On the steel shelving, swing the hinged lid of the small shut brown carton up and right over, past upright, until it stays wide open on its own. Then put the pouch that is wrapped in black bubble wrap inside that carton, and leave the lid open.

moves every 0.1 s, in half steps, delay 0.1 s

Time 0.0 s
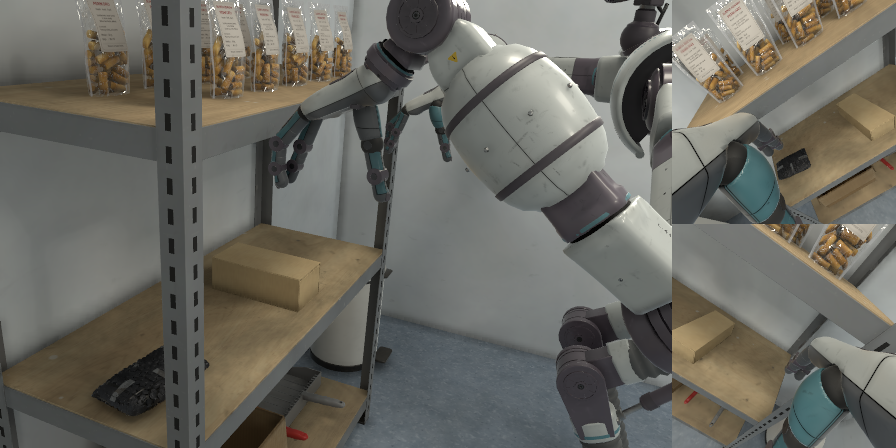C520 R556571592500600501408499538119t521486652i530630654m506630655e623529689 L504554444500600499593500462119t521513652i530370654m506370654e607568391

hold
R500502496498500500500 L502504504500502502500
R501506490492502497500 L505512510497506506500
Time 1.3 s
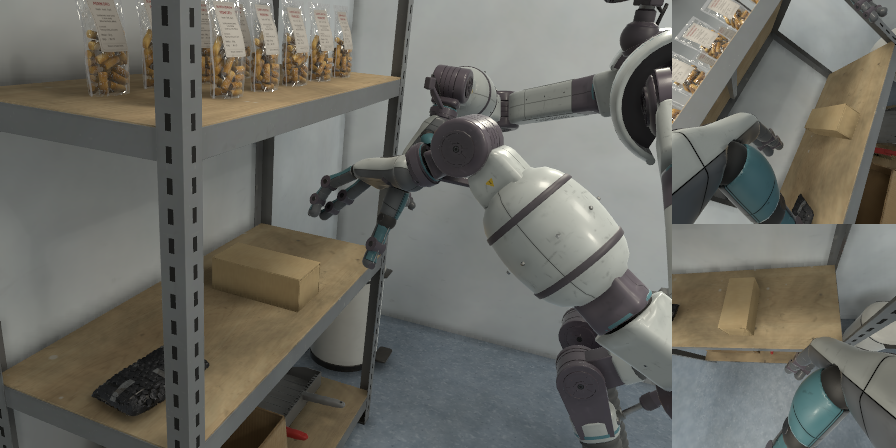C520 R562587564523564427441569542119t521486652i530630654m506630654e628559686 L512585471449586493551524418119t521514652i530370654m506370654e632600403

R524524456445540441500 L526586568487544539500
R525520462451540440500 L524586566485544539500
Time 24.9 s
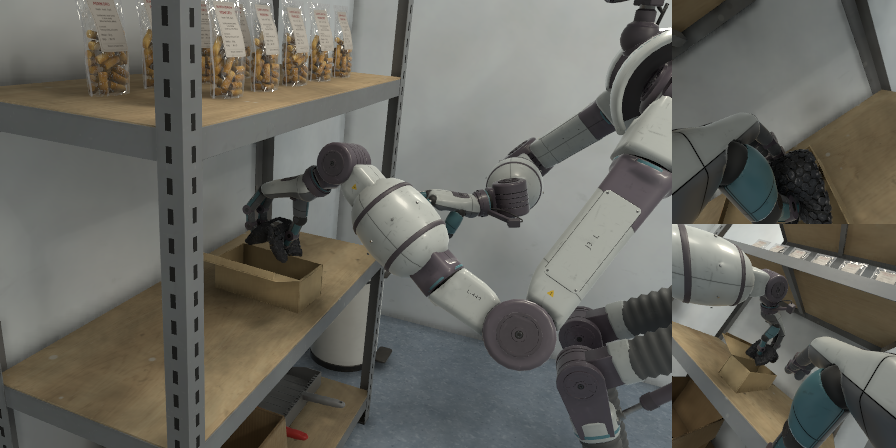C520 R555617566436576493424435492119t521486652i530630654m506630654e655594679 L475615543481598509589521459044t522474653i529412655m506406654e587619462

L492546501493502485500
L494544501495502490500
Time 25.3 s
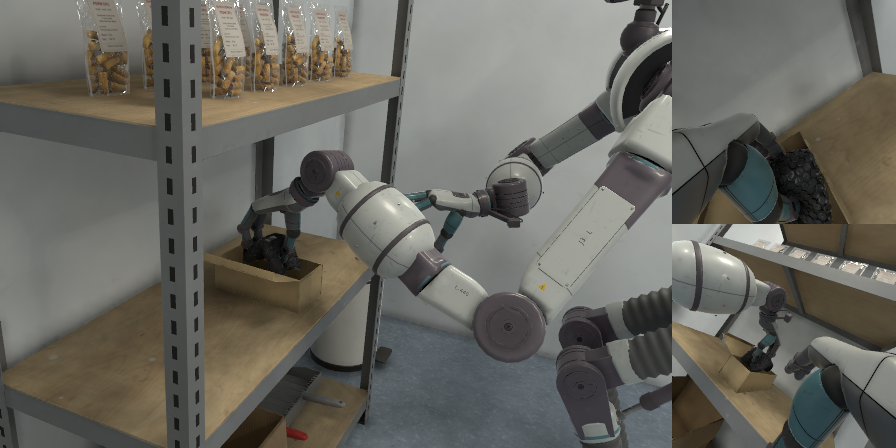C520 R555617566436576493424436492119t521486652i530630654m506630654e655594679 L474625543492600504590509457044t522474653i529412655m506406654e584618464

L498544502498500496500
L498546502498500496500
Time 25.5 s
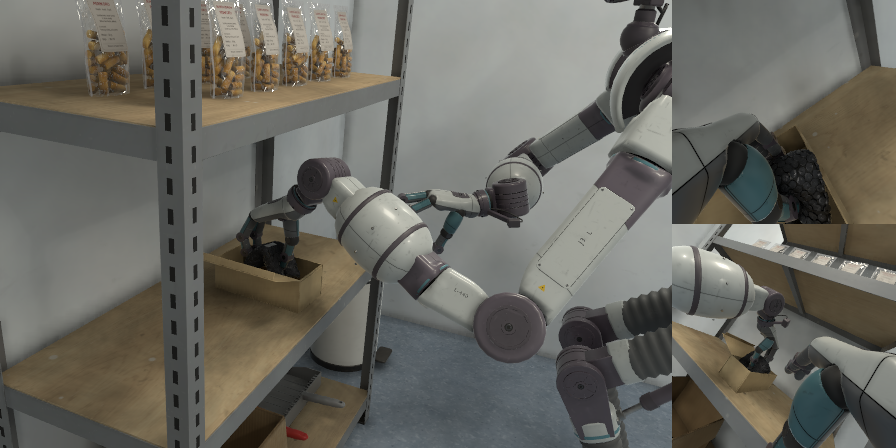C520 R555617566436576493424436492119t521486652i530630654m506630654e655594679 L474630543493600503590507457044t522474653i529412655m506406654e584618465

L498544502498500496500
L498538502
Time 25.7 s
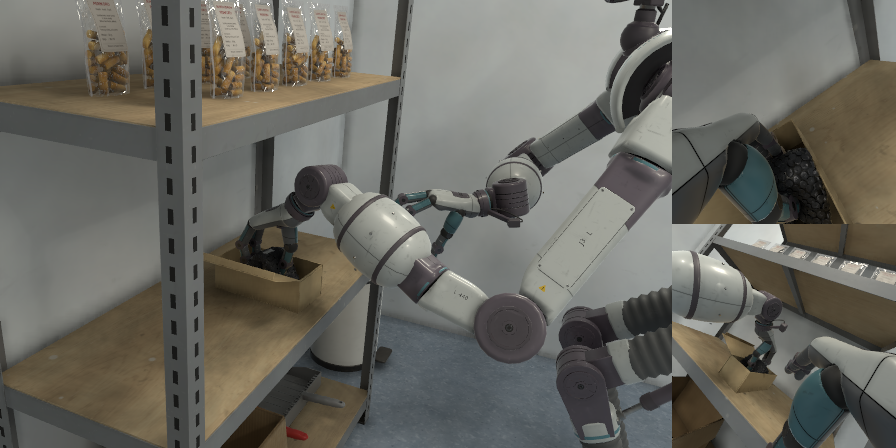C520 R555617566436576493424435492119t521486652i530630654m506630654e655594679 L473634543495600502590506457044t522473653i529412655m506407654e585619465

L498526502498500498500
L500514500
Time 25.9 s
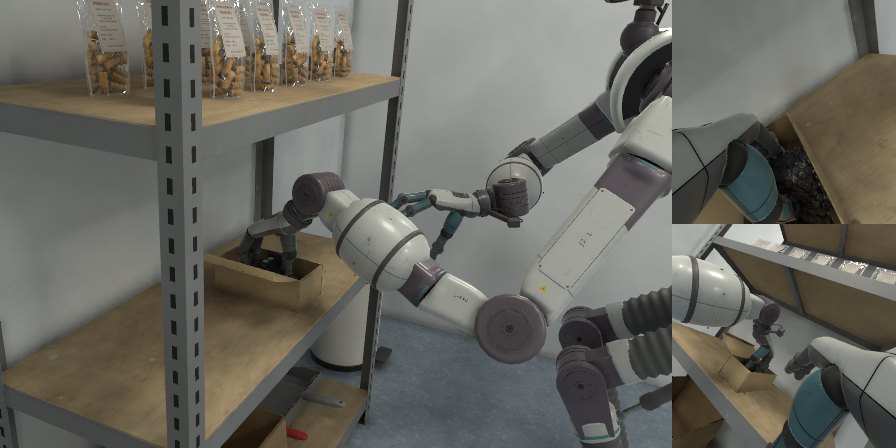C520 R555617566436576493424436492119t521486652i530630654m506630654e655594679 L473638543496600502590504457044t522473653i529412655m506407654e586619466

hold
hold
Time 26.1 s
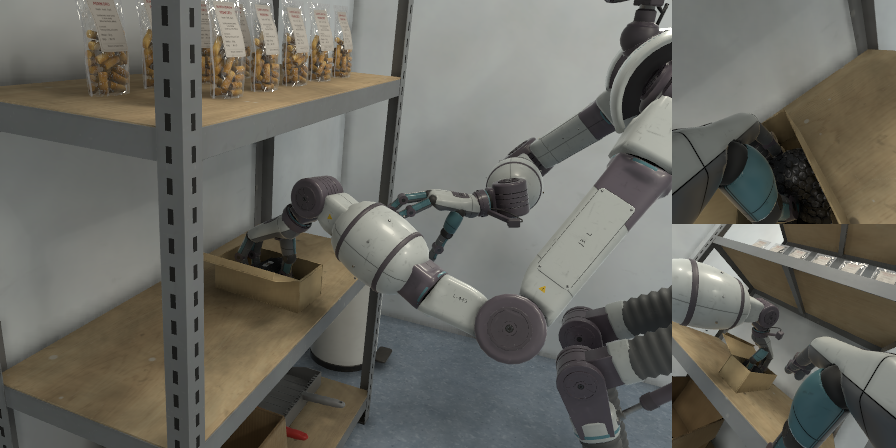C520 R555617566436576493424436492119t521486652i530630654m506630654e655594679 L473640543497600501590503457044t522473653i529412655m506407654e586620466

hold
Lt499500500
Lt499509502i500491502m500492502
Lt500526502i500475503m500475502
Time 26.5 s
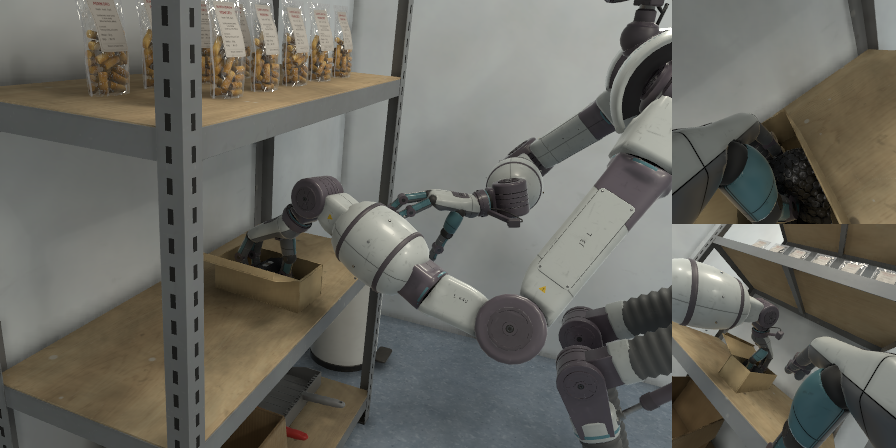C520 R555617566436576493424436492119t521486652i530630654m506630654e655594679 L473640543497600501590503457044t522473653i529412655m506407654e586620466

Lt501532500i500463499m500469501
Lt500532496m500475499
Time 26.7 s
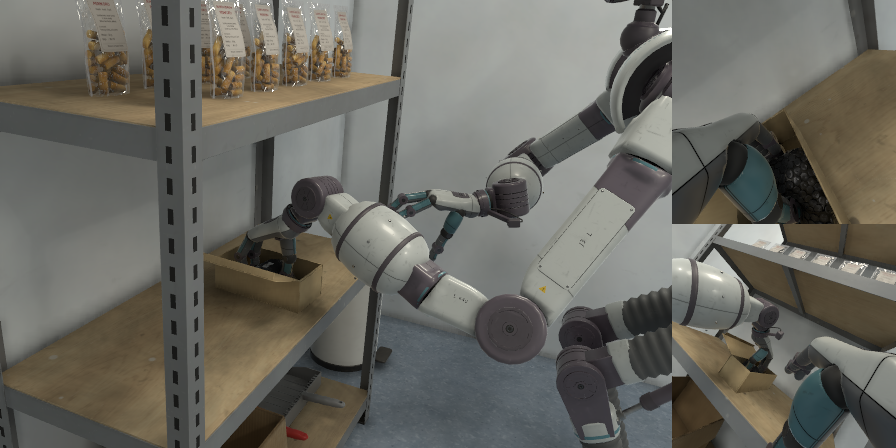C520 R555617566436576493424435492119t521486652i530630654m506630654e655594679 L473640543497600501590503457064t521484655i529401657m506397656e586620466

Lt500525494i501479495m500485498
Lt500511496i501486495
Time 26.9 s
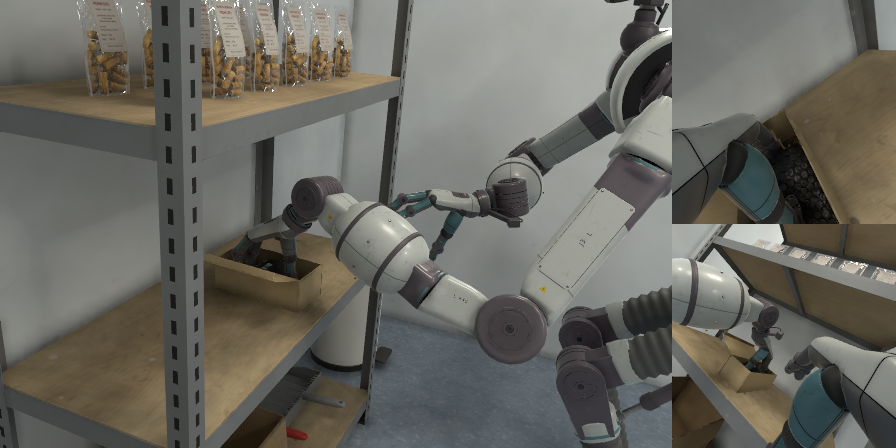C520 R555617566436576493424435492119t521486652i530630654m506630654e655594679 L473640543497600501590503457108t522505654i529378656m506376656e586620466

Lt500502499i500494498
Lt500496501i500501500
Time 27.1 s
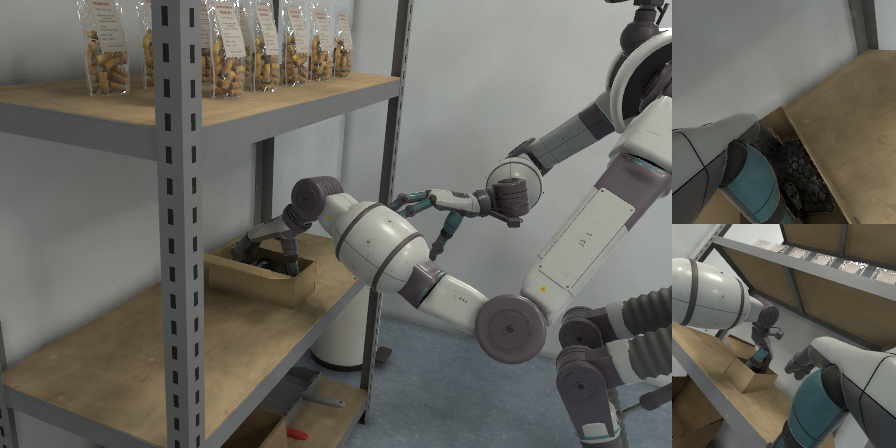C520 R555617566436576493424436492119t521486652i530630654m506630654e655594679 L473640543497600501590503457119t522518650i530368653m506370655e586620466

L500496500i500504502
L500490500
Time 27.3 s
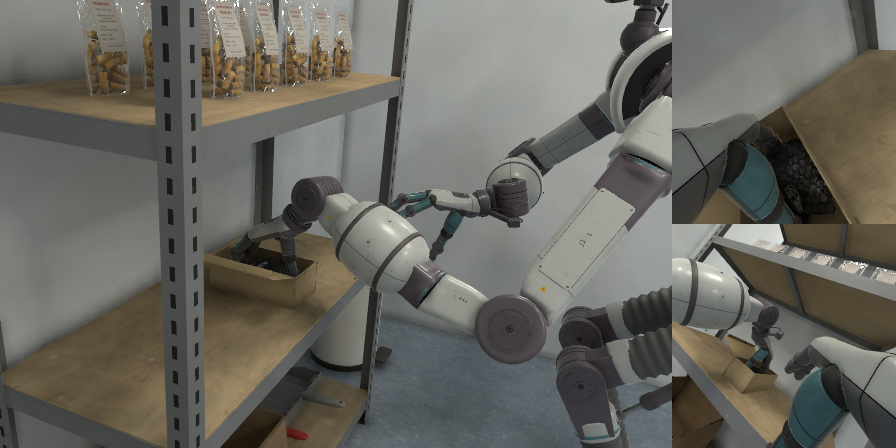C520 R555617566436576493424436492119t521486652i530630654m506630654e655594679 L473640543497600501590503457119t522516651i530367652m506370655e586620466

L500478500502500502500
L500466500502500504500
